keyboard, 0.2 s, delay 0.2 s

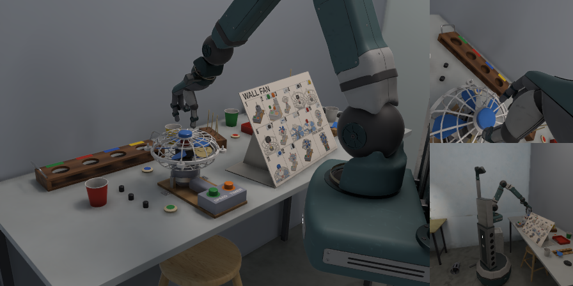R -76 378 1119, 0 100 0, -66 0 75, 35, tips 15 12 124, 15 81 126, 6 43 74. Base. Camera 580, 1 37 93, 100 -2 0

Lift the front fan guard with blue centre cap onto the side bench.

> x1
